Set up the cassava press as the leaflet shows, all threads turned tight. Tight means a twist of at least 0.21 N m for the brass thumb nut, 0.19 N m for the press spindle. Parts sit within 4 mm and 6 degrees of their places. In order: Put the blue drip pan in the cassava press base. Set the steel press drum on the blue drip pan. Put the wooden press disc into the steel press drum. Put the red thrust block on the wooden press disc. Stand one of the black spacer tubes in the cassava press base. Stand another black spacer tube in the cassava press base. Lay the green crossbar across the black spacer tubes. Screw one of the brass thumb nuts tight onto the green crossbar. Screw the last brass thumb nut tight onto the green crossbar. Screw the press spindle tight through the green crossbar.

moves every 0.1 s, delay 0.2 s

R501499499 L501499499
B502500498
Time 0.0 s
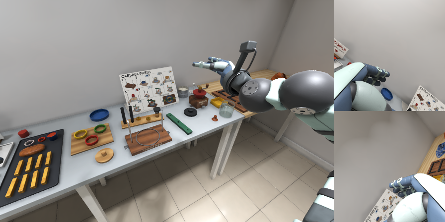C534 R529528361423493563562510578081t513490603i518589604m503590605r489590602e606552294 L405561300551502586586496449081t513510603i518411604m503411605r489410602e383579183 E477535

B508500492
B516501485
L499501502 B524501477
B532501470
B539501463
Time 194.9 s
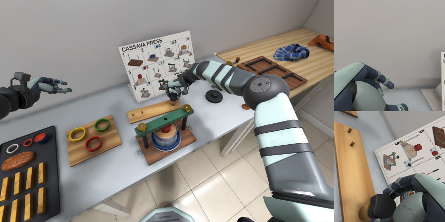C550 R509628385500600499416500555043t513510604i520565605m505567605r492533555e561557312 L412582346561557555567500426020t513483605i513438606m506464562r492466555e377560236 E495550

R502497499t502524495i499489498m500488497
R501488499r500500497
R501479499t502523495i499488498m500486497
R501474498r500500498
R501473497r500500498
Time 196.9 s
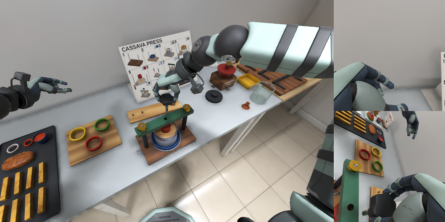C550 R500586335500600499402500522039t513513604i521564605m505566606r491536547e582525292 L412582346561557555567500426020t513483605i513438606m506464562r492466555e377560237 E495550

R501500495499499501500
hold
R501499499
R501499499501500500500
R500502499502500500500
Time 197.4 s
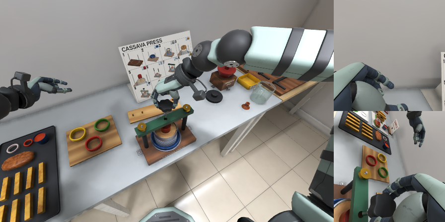C550 R500586331499600498402499519039t513513604i521564605m505566606r491536547e584525291 L412582346561557555567500426020t513483605i513438606m506464562r492466555e377560236 E495550

R500504499503500500500
R501505499504500500500
R501505498504500501500
R501504498503500501500
R500504500
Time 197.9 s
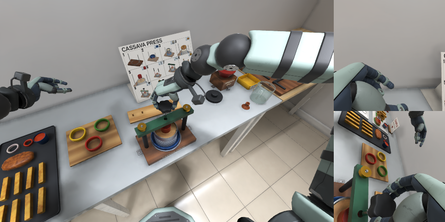C550 R500589331499600504402498518039t513513604i521564605m505566606r491536547e584526291 L412582346561557555567500426020t513483605i513438606m506464562r492466555e377560236 E495550

R499504501
R499504501
R500504500
R501499499
R501499500
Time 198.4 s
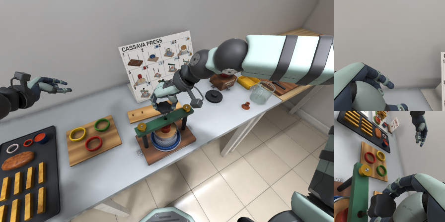C550 R499590332498600505402498518039t513513604i521564605m505566606r491536547e583526292 L412582346561557555567500426020t513483605i513438606m506464562r492466555e376560237 E495550

hold
hold
hold
hold
hold
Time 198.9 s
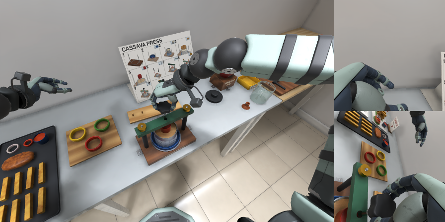C550 R499590332499600505402498518039t513513604i521564605m505566606r491536547e583526291 L412582346561557555567500426020t513483605i513438606m506464562r492466555e377560237 E495550

R502500499
hold
R502501499
R502501500
hold
R500501501
R499501500
R499501498
R500501497
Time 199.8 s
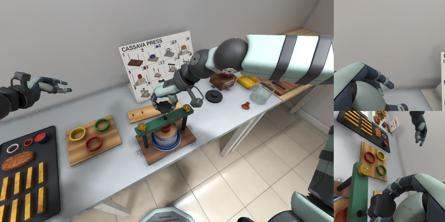C550 R499590333499600505402498518039t513513604i521564605m505566606r491536547e583526292 L412582346561557555567500426020t513483605i513438606m506464562r492466555e376560237 E495550

R501501496
R503501497
R504501499
R503502500
R501502500
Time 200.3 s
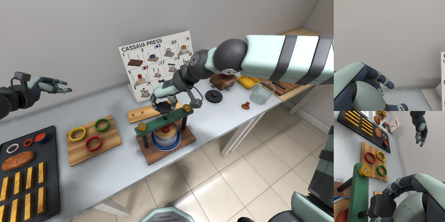C550 R499590332499600505402498518039t513513604i521564605m505566606r491536547e584526291 L412582346561557555567500426020t513483605i513438606m506464562r492466555e377560237 E495550

R501504500
R501506499
R501508499
R501499500
R502499500
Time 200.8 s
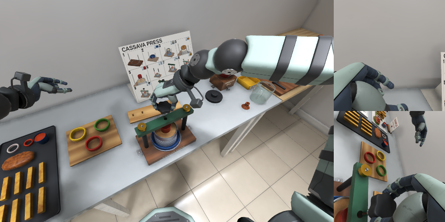C550 R499590332498600506402497518039t513513604i521564605m505566606r491536547e583526292 L412582346561557555567500426020t513483605i513438606m506464562r492466555e376560237 E495550

hold
hold
hold
hold
R501497499t503524494i498489498m500488497
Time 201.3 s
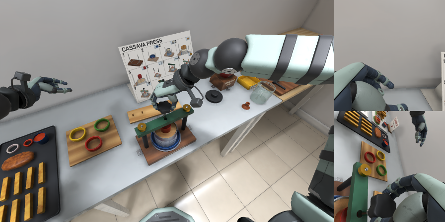C550 R499590332499600505402498518039t513513604i521563605m505566606r491536547e583526291 L412582346561557555567500426020t513483605i513438606m506464562r492466555e377560237 E495550

R501494499
R501494499
hold
hold
hold
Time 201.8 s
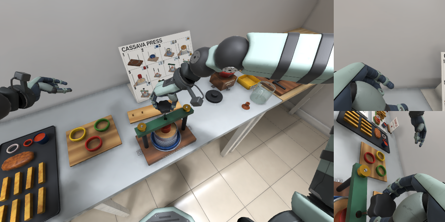C550 R499589332499600505402498518039t514513604i520564605m505566606r491536547e583525291 L412582346561557555567500426020t513483605i513438606m506464562r492466555e377560236 E495550

R501499499502500501500
R501499499505500502500
R501499498506500502500
R501499497505500502500t500524495
R500499498505500502500
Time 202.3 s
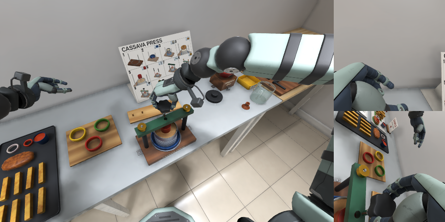C550 R499588332497600509402495518039t514513604i520564605m505566606r491536547e585525290 L412582346561557555567500426020t513483605i513438606m506464562r492466555e377560236 E495550

R500500499504500502500
R501500499
hold
hold
R502498499498500499500
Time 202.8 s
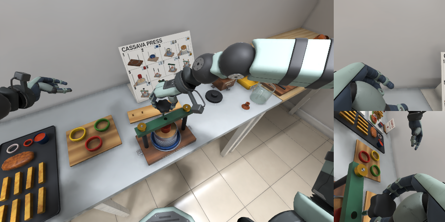C550 R498588332494599515402491518039t513513605i520564605m505566606r491536547e586526289 L412582346561557555567500426020t513483605i513438606m506464562r492466555e377560236 E495550

R502498498496500497500
R502498498495500496500
R502497498494500496500
R502497498494500497500
R502498499495500497500
